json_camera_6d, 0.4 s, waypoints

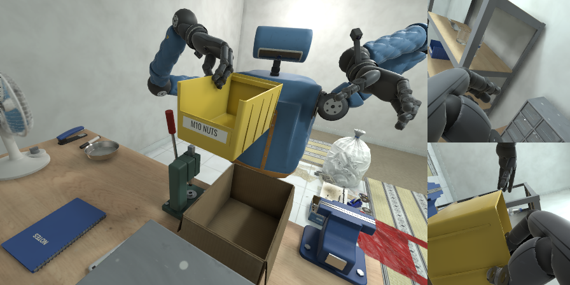R 9 -155 514, -6 98 -20, 93 -2 -37, 0, tips 17 37 122, 24 51 124, 6 52 124, -13 51 122. L 328 -82 416, -69 63 -35, -67 -38 63, 96, tips 17 13 122, 29 -106 124, 6 -107 125, -18 -107 121. Camera 1426, 7 -89 -46
{"right": {"position": [0.009, -0.155, 0.514], "rotation": [0.364, 0.212, 0.907, 0.929, -0.020, -0.369], "gripper": 0.000, "thumb": [0.017, 0.037, 0.122], "index": [0.024, 0.051, 0.124], "middle": [0.006, 0.052, 0.124], "ring": [-0.013, 0.051, 0.122]}, "left": {"position": [0.328, -0.082, 0.416], "rotation": [-0.263, -0.675, -0.690, -0.672, -0.385, 0.632], "gripper": 0.096, "thumb": [0.017, 0.013, 0.122], "index": [0.029, -0.106, 0.124], "middle": [0.006, -0.107, 0.125], "ring": [-0.018, -0.107, 0.121]}}

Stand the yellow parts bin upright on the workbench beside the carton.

{"right": {"position": [-0.092, -0.261, 0.538], "rotation": [0.389, 0.221, 0.894, 0.916, 0.005, -0.400], "gripper": 0.000, "thumb": [0.020, 0.058, 0.114], "index": [0.023, 0.035, 0.117], "middle": [0.006, 0.047, 0.121], "ring": [-0.012, 0.043, 0.117]}, "left": {"position": [0.327, -0.082, 0.416], "rotation": [-0.263, -0.675, -0.689, -0.673, -0.384, 0.633], "gripper": 0.096, "thumb": [0.017, 0.013, 0.122], "index": [0.029, -0.106, 0.124], "middle": [0.006, -0.107, 0.125], "ring": [-0.018, -0.107, 0.121]}}
